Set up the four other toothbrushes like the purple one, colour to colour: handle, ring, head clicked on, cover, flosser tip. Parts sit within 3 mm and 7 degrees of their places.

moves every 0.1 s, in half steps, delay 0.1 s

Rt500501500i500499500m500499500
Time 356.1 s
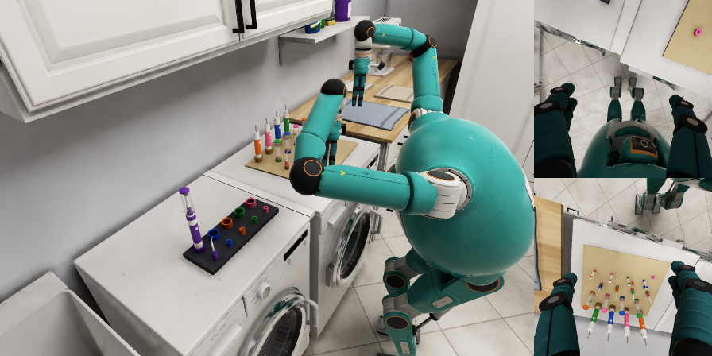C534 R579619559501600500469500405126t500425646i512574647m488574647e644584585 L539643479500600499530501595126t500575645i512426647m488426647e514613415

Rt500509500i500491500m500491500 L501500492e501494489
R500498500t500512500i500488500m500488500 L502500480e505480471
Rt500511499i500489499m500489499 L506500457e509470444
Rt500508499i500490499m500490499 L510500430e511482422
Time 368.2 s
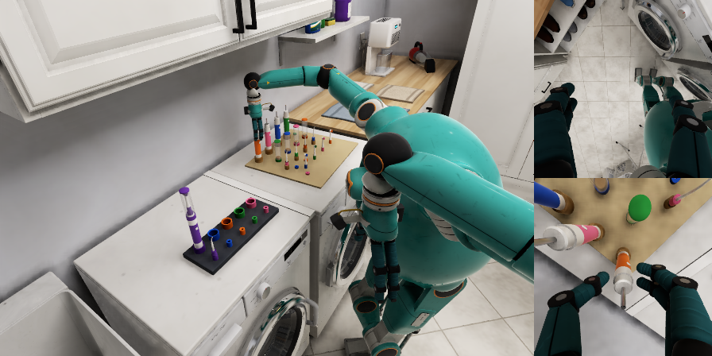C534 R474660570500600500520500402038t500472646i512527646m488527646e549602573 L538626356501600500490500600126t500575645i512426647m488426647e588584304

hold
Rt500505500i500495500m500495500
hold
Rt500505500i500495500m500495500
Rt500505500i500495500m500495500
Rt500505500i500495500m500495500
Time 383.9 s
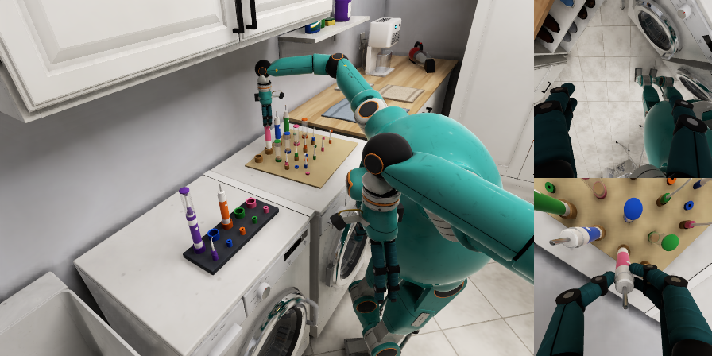C534 R485653588500600499512499401018t500481645i512516646m488517647e559592574 L538626356501600500490500600126t500575645i512426647m488426647e588584304

hold
hold
hold
R500488497
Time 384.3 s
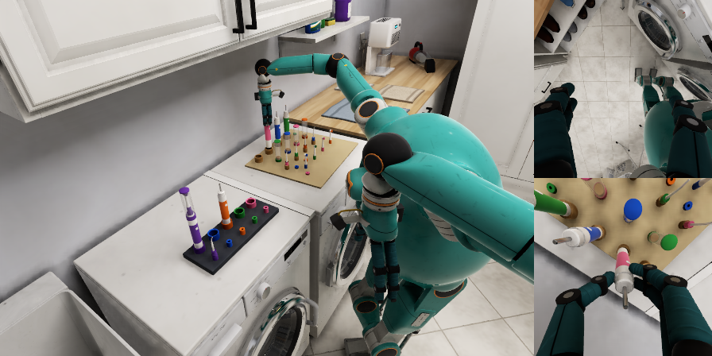C534 R485653588500600499512499401018t500481645i512516647m488517647e559592573 L538626356501600500490500600126t500575645i512426647m488426647e588584304

R500476490
R496464473
R492458452
R489458429
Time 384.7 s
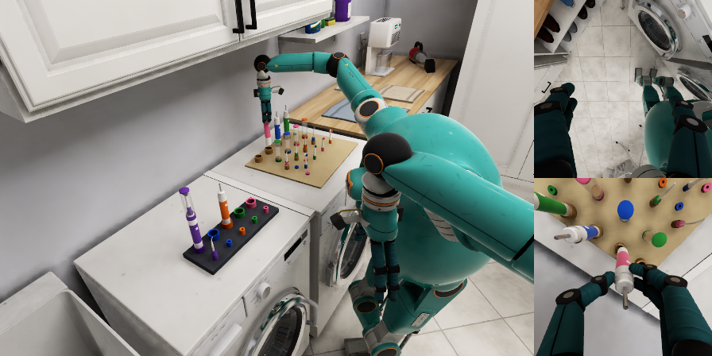C534 R484646584500600500512500401018t500481645i512516647m488517647e559591573 L538626356501600500490501600126t500575645i512426647m488426647e588584304

R485464412
R483472403497502500500
R484480400
R484488397497504500500e475498492
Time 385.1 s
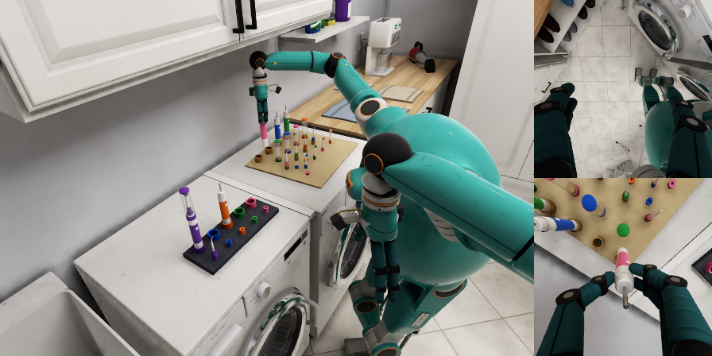C534 R481639564500600500511500401018t500481645i512516647m488517647e556591573 L538626356501600500490501600126t500575645i512426647m488426647e588584304

R484492400497504503500e467500491
R482492399497504503500e460508489
R485498399e451508483
R484492397497502500500e448508480
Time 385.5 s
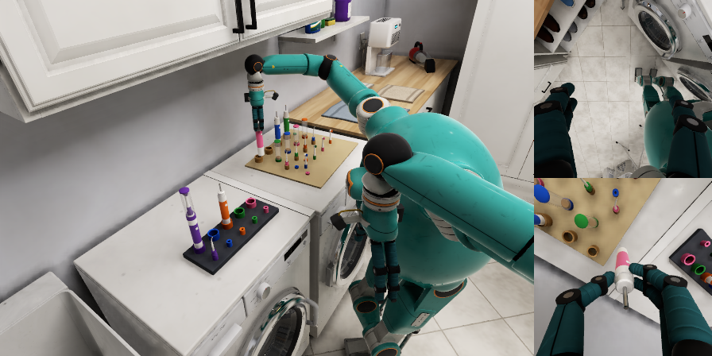C534 R477637542498600499508499400018t500481645i512516647m488517647e549592571 L538626356501600500490501600126t500575645i512426647m488426647e588584304

R484490400
R485494399497502500500
R482494399
R482502399498502501500
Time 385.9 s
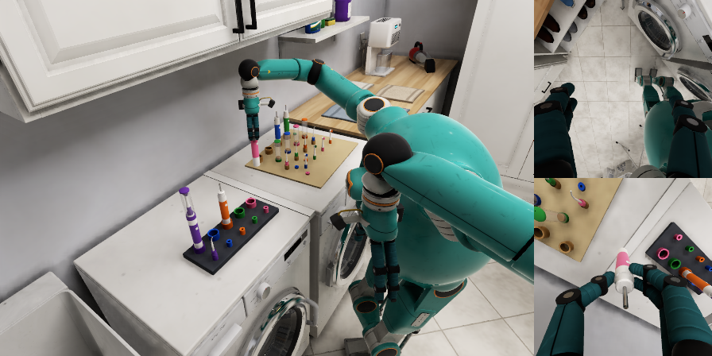C534 R474635519498600498507499400018t500481645i512516647m488517647e536594565 L538626356501600500491501600126t500575645i512426647m488426647e588584304

R484508400
R485516402
R487524408
R488532425
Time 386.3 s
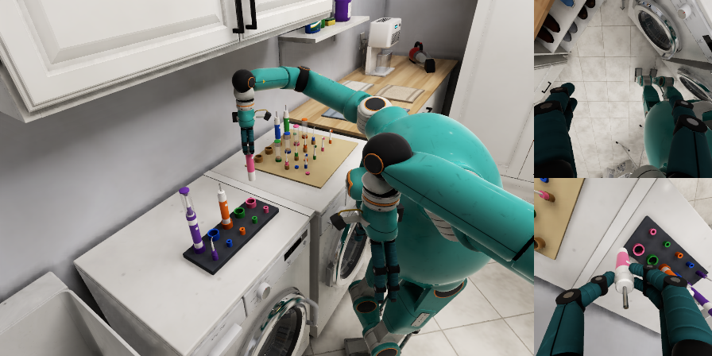C534 R470639495497600499506499400018t500481645i512516647m488517647e519598553 L538626356501600500490501600126t500575645i512426647m488426647e588584304

R490538444
R495542468
R498538488499500498500
R500526497
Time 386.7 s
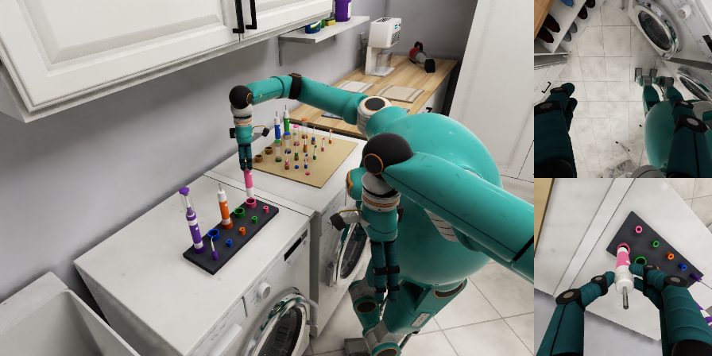C534 R469647487497600498506499400018t500481645i512516647m488517647e514602548 L538626356501600500491500600126t500575645i512426647m488426647e588584304

R500512500
hold
R500500500
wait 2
R502506499500498503500
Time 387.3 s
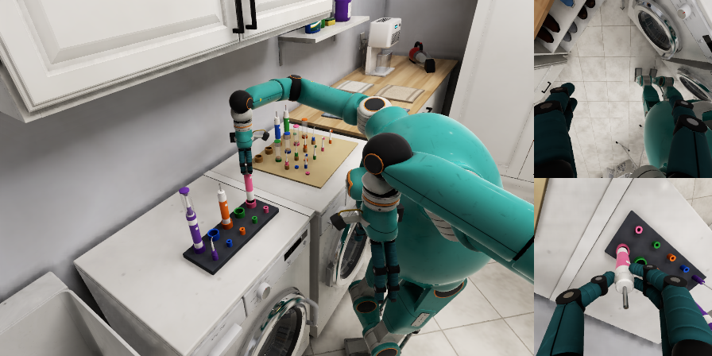C534 R469649486498600498506498400018t500481645i512516647m488517647e514603549 L538626356501600500490500600126t500575645i512426647m488426647e588584304

R500510497
R500512500
R500512500
R500514500
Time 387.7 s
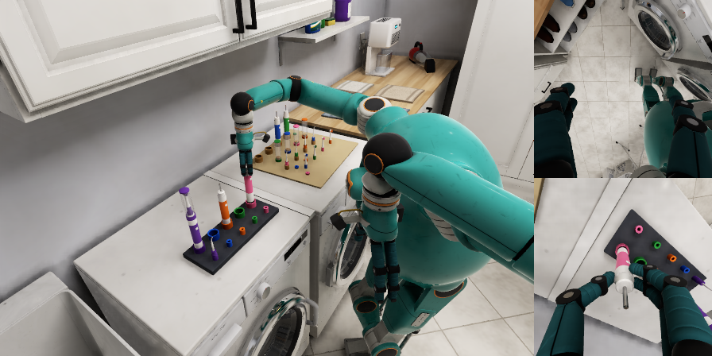C534 R469651486496600498507498400018t500481645i512516647m488517647e514603549 L538626356501600500490500600126t500575645i512426647m488426647e588584304

R500514500
R500516500
R500520500
R500518500
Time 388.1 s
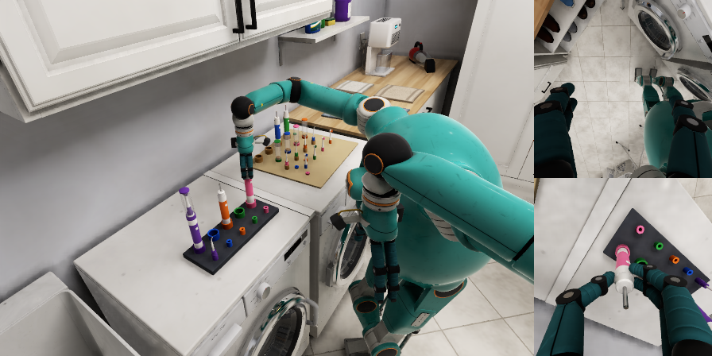C534 R469655486496600498507498400018t500481645i512516647m488517647e514605549 L538626356501600500490500600126t500575645i512426647m488426647e588584304

R500514500
hold
Rm500491497
hold
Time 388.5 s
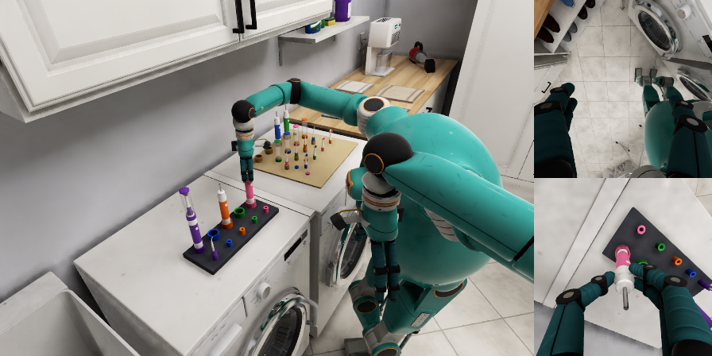C534 R469657486496600498507498400018t500482645i512516647m488517647e514606550 L538626356501600500490500600126t500575645i512426647m488426647e588584304

hold
Rt500504499i500497499m500496499
Rt500501500i500500501m500500501
Rt500498500i500502500m500502500
Rt500497500i500503500m500503500
Rt500496499i500504499m500503499
R500498500t500492500i500508500m500508500
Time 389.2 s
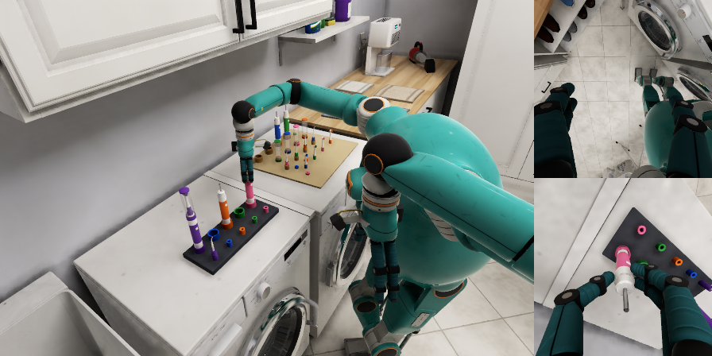C534 R469658486496600498507498400024t500478645i512519647m488521647e514606550 L538626356501600500491500600126t500575645i512426647m488426647e588584304

R500486500t500494500i500508500m500507499e503486500
R500472500
R500450500
R500434500t500499500
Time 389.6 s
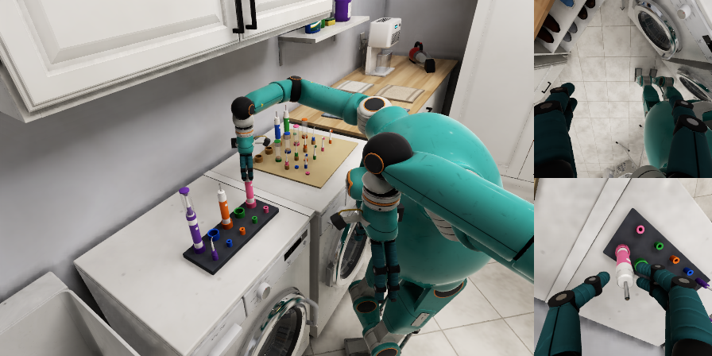C534 R469653486496600498507498400037t500473645i512526647m488527646e514604549 L538626356501600500490500600126t500575645i512426647m488426647e588584304

R500426503
R503432507
R506446523
R512464544500498500500
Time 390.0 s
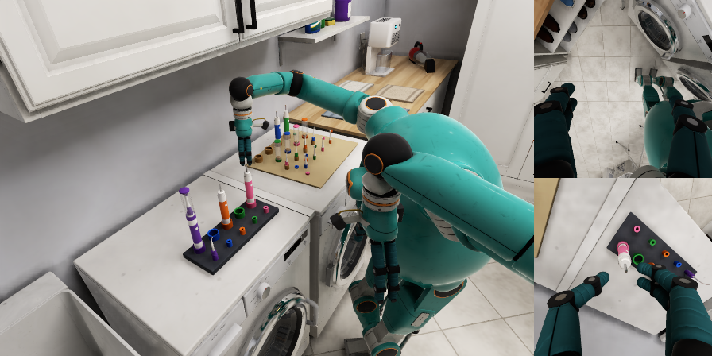C534 R469638488496600498507498400038t500472645i512527647m488527646e515598548 L538626356501600500490500600126t500575645i512426647m488426647e588584304

R518478570498496501500
R524488594500496503500
R527496604499496506500
R530502604501494507500
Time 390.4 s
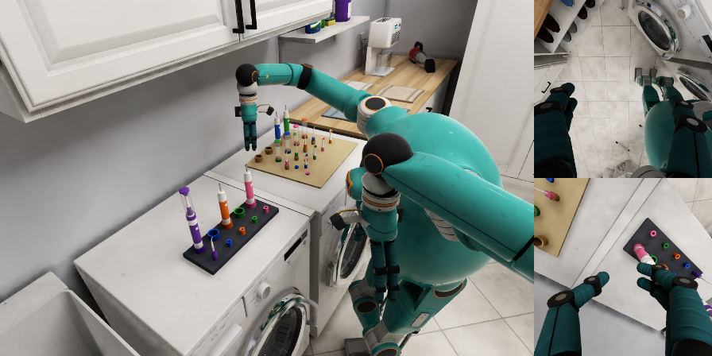C534 R474634504495600497510498400038t500472645i512527647m488527646e525595558 L538626356501600500491500600126t500575645i512426647m488426647e588584304

R532502606502492509500
R532502606502492509500
R532502606502492509500
R530502607502492509500
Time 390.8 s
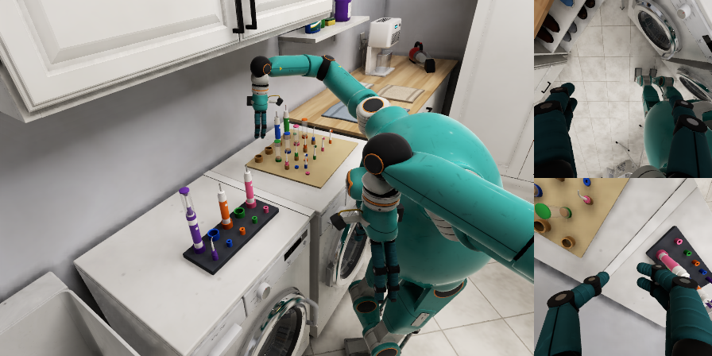C534 R481635531488599497516499401038t500472645i512527647m488527646e552591571 L538626356501600500490500600126t500575645i512426647m488426647e588584304

R529500605500492510500
R527498607499492508500
R526496608499490508500
R524494609500490510500e563484498
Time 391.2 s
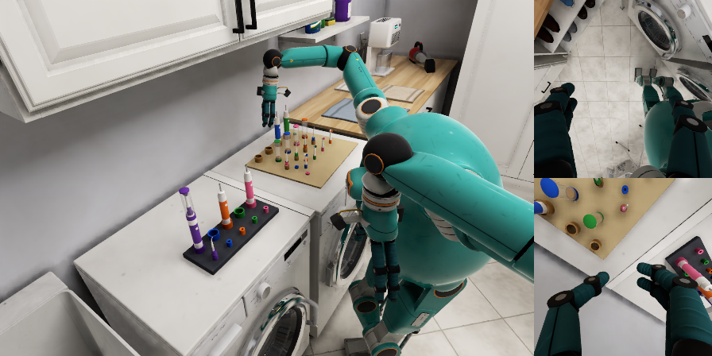C534 R486635551482598494522498402038t500472645i512527647m488527646e568586573 L538626356501600500490500600126t500575645i512426647m488426647e588584304

R524494609502492509500
R521494609501494507500
R521494609501494504500
R521494609501496504500
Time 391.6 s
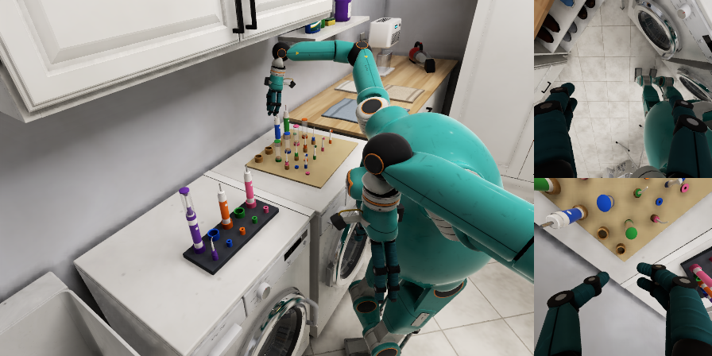C534 R491633578477597492528499404038t500472645i512527647m488527646e580582572 L538626356501600500490500600126t500575645i512426647m488426647e588584304

R523498608
R523504605501500502500
R518514586
R513524567503500500500
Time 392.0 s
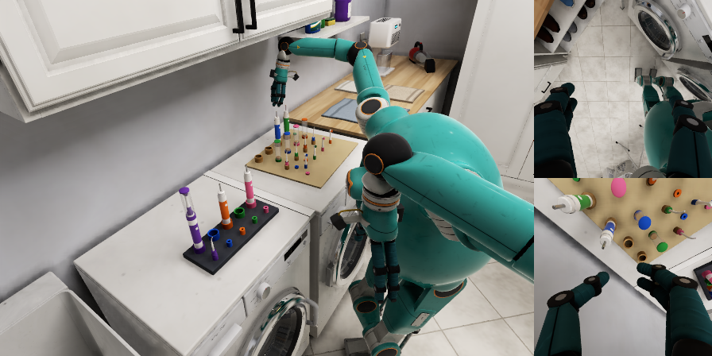C534 R496634600475596491529499404038t500472645i512527647m488527646e578583572 L538626356501600500491500600126t500575645i512426647m488426647e588584304

R507532541
R504534520
R501524504
R500512500
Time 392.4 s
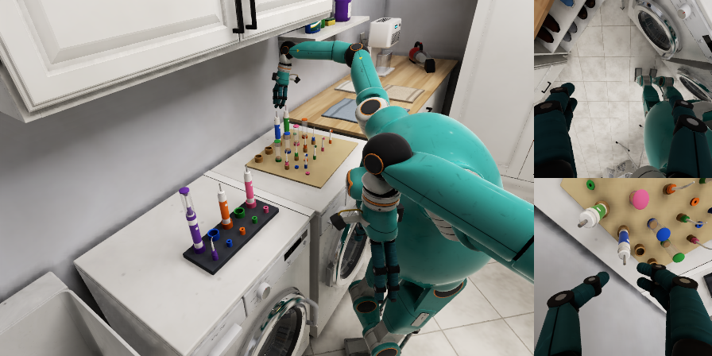C534 R497641606475597492529499404038t500472645i512527647m488527646e577584573 L538626356501600500490500600126t500575645i512426647m488426647e588584304

R500506500
R500506500
hold
hold
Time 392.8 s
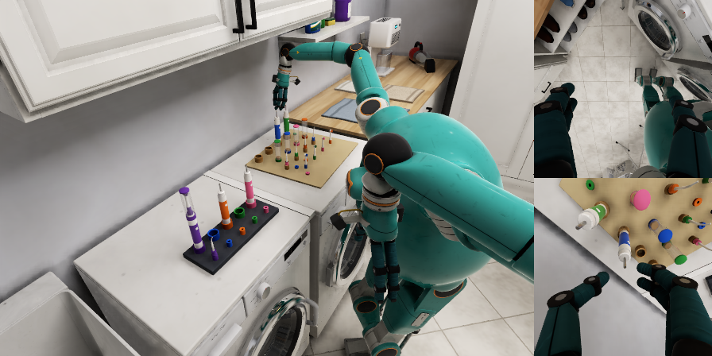C534 R497642606475597492529500404038t500472645i512527647m488527646e577584573 L538626356501600500490500600126t500575645i512426647m488426647e588584304

hold
R500512497
R499528496
R499548498
R498562501
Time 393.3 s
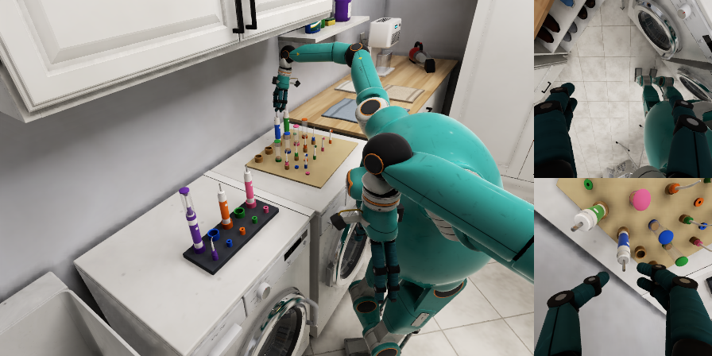C534 R497646606475597492529500404038t500472645i512527647m488527646e577584573 L538626356501600500490500600126t500575645i512426647m488426647e588584304

R498564501
R500556500
R500536500
R501520502
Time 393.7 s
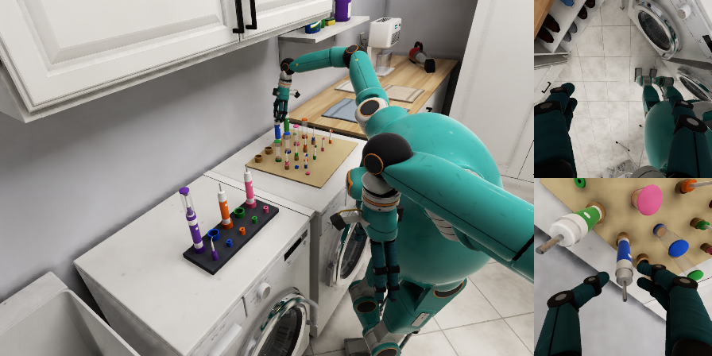C534 R497659605475597492529499404038t500472645i512527647m488527646e575586573 L538626356501600500491500600126t500575645i512426647m488426647e588584304

R501512502
R500506500
hold
hold
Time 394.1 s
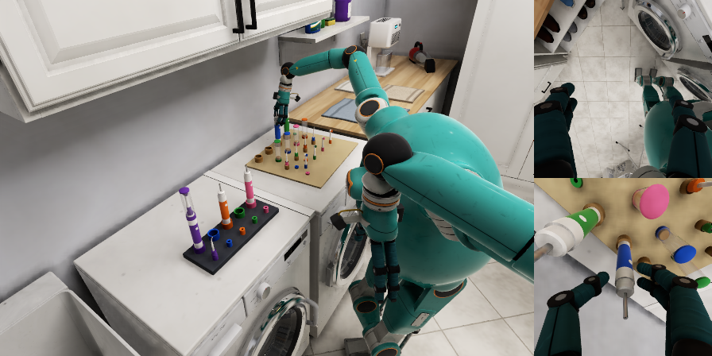C534 R497662606475597492529499404038t500472645i512527647m488527646e575586573 L538626356501600500490500600126t500575645i512426647m488426647e588584304

R500500500
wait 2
R497500500t500505500i500495500m500496500
R496500498
R496500498t500505500i500495500m500496500
Rt500505500i500495500m500496500
Rt500505500i500495500m500496500
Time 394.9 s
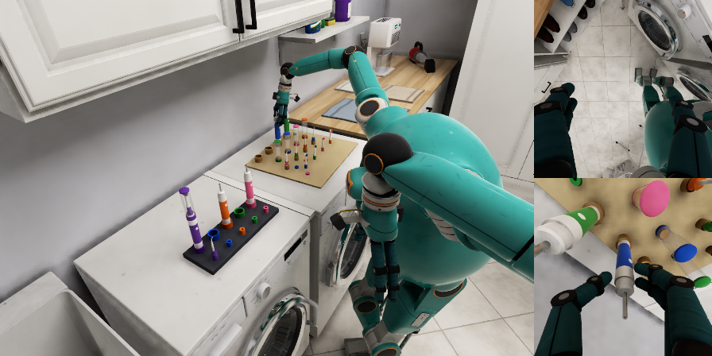C534 R496662605475597492529499404030t500477645i512523647m488524646e574586574 L538626356501600500490500600126t500575645i512426647m488426647e588584304

Rt500505500i500495500m500496500
Rt500505500i500495500m500496500
Rt500499500i500499500m500496500
Rm500499500
Rt500505498i500496498m500499499
Rt500509497i500494498m500497499
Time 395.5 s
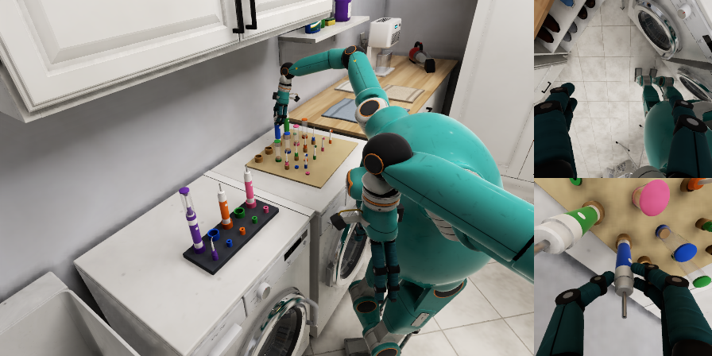C534 R496662605475597492529499404022t500480646i512519647m488519647e574586574 L538626356501600500490500600126t500575645i512426647m488426647e588584304

Rt500511497i500493498m500495499
Ri500492498
Rm500494498
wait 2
R500494500
R500486500e507506502
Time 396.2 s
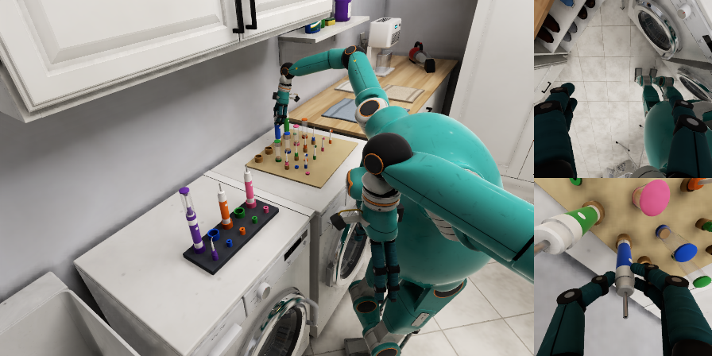C534 R496662605475597492529499404019t500482645i512518647m488518646e574586573 L538626356501600500490500600126t500575645i512426647m488426647e588584304

R500474500
R500470500
R501474502
R500480500
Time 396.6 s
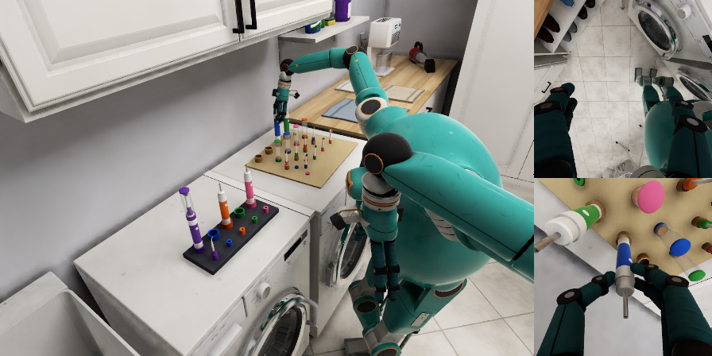C534 R496657605475597492529500404019t500482645i512518647m488518646e576586574 L538626356501600500491500600126t500575645i512426647m488426647e588584304

R502488499
R500492500
hold
R499498498
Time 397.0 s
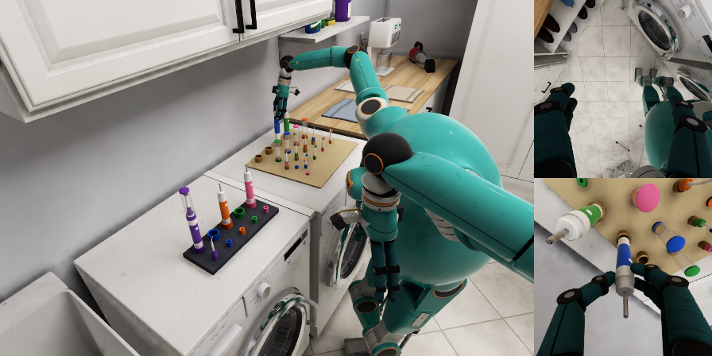C534 R496654606475597492529500404019t500482645i512518647m488518646e576586573 L538626356501600500490500600126t500575645i512426647m488426647e588584304

hold
hold
hold
hold
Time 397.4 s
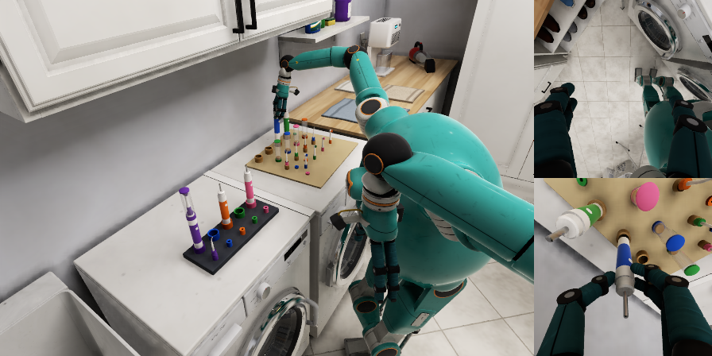C534 R496654605475597492529500404019t500482645i512518647m488518646e576586573 L538626356501600500490500600126t500575645i512426647m488426647e588584304

hold
R501500502
hold
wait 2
R500486497
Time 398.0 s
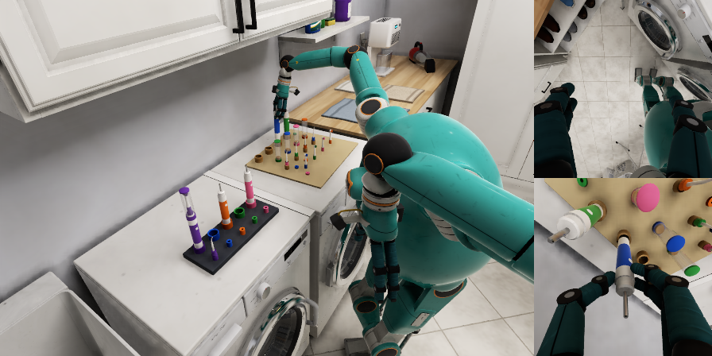C534 R496654606475597492529500404019t500482645i512518647m488518646e576586573 L538626356501600500490500600126t500575645i512426647m488426647e588584304

R497474493
R486464480
R471460464
R456464443
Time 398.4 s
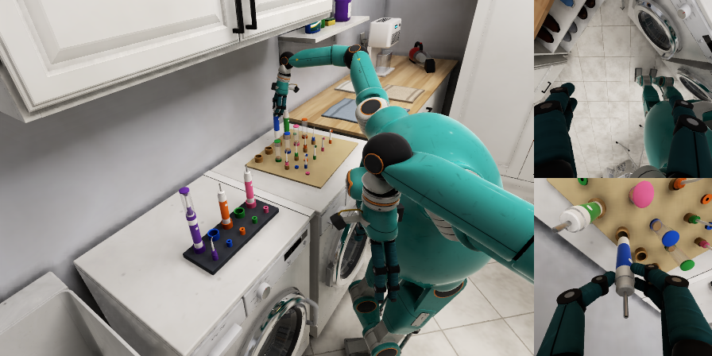C534 R495649604475597492529500404019t500482645i512518647m488518646e576585573 L538626356501600500490501600126t500575645i512426647m488426647e588584304

R445472426
R440480417
R440486413497500500500
R441492411
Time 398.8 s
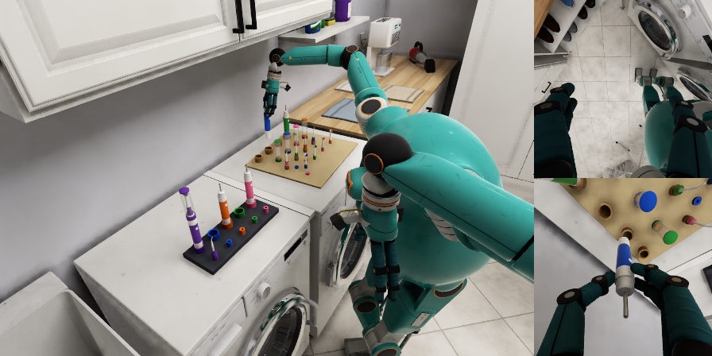C534 R484642589475597493529500404019t500482645i512518647m488518646e571586573 L538626356501600500490501600126t500575645i512426647m488426647e588584304

R444494409
R450494407
R455494403
R461492401498502501500
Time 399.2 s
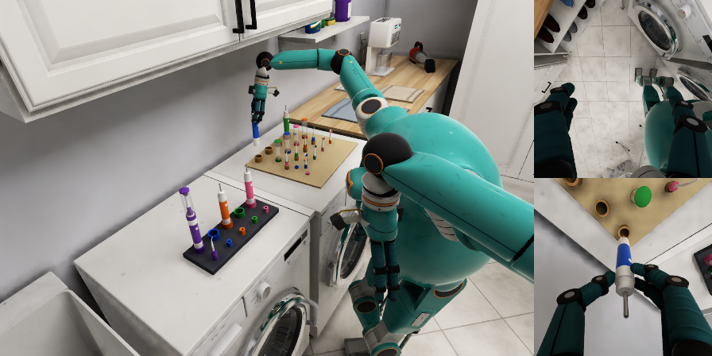C534 R470640566475597493529500404019t500482645i512518647m488518646e559590573 L538626356501600500491501600126t500575645i512426647m488426647e588584304

R465490400
R469490399499502498500e447508486
R471490397
R471488395
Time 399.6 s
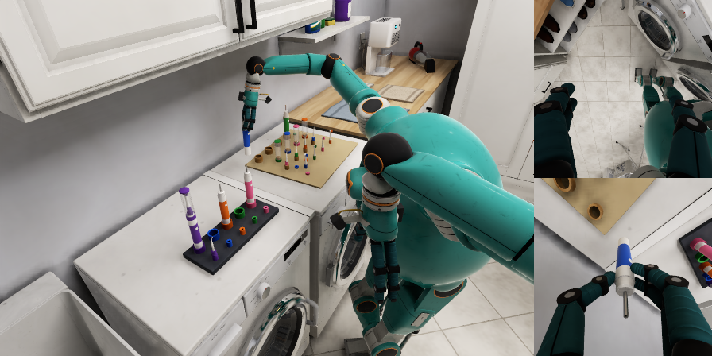C534 R464639546475597493527500404019t500482645i512518647m488518646e551592571 L538626356501600500491501600126t500575645i512426647m488426647e588584304

R472492399498502501500
R466494401
R461498401499502498500
R456498402e422504448
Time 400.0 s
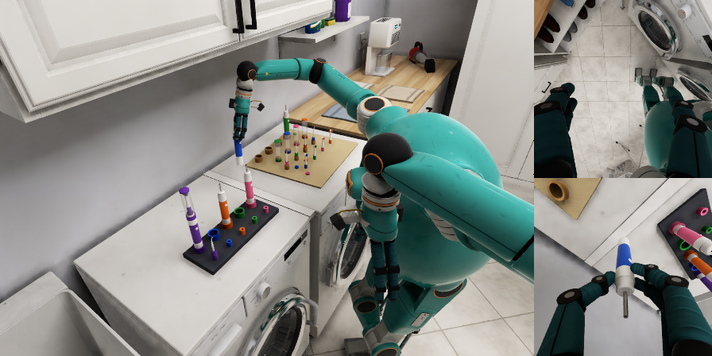C534 R457637524474596493526500403019t500482645i512518647m488518646e536594565 L538626356501600500490501600126t500575645i512426647m488426647e588584304

R453500404
R454502406
R454504406500502500500
R455504403
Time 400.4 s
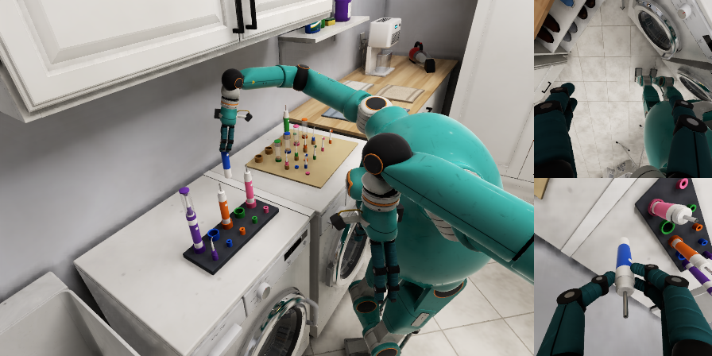C534 R447636502475597494525500403019t500482645i512518647m488518646e519595553 L538626356501600500491501600126t500575645i512426647m488426647e588584304

R458504403
R466502401498502501500
R475500396
R487498398
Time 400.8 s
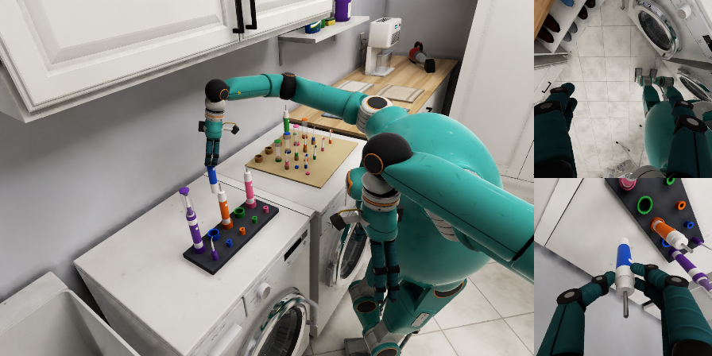C534 R438637480476597494524500403019t500482645i512518647m488518646e506597535 L538626356501600499490501600126t500575645i512426647m488426647e588584304

R497500394
R508506401
R514516412
R516528433
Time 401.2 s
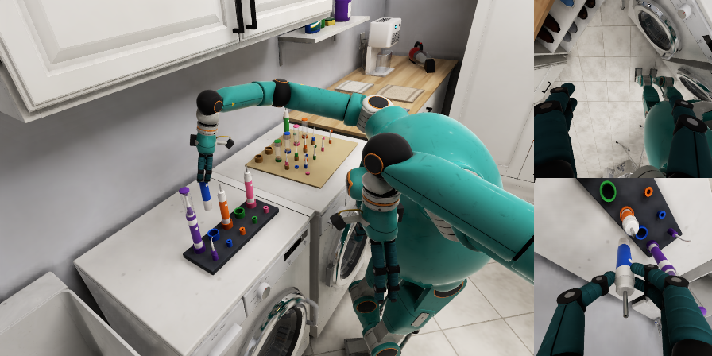C534 R438638457475597494524501403019t500482645i512518647m488518646e499596518 L538626356501600500490501600126t500575645i512426647m488426647e588584304

R513538456
R510542477
R504538489
R500528497
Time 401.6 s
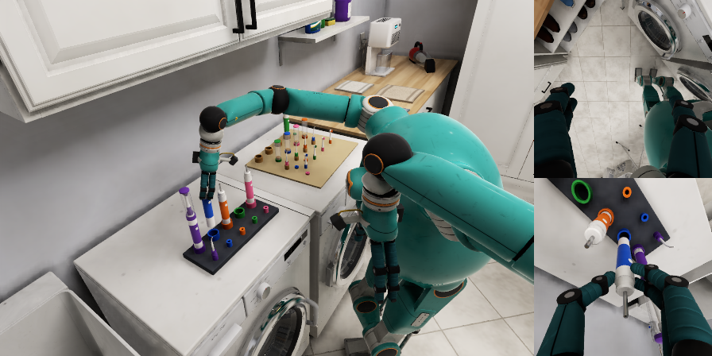C534 R440646446474597494524501403019t500482645i512518647m488518646e497601512 L538626356501600500491500600126t500575645i512426647m488426647e588584304

R500514500
R500506500
hold
R501502502
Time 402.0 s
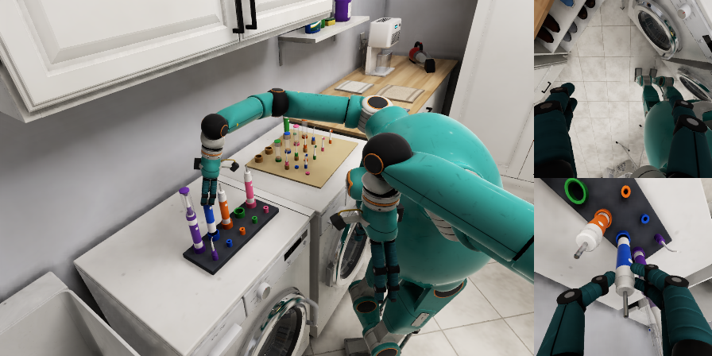C534 R440650446474597494524500403019t500482645i512518647m488518646e497602512 L538626356501600500490500600126t500575645i512426647m488426647e588584304

hold
R500500500
hold
R500500500502500499500
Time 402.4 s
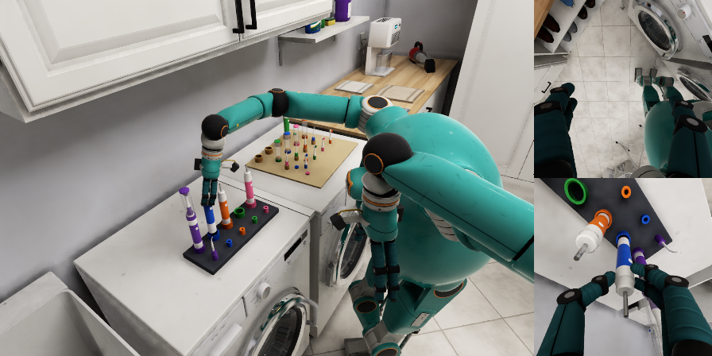C534 R440650446475597494524500403019t500482645i512518647m488518646e497602513 L538626356501600500490500600126t500575645i512426647m488426647e588584304

hold
hold
R500504500
R498510501
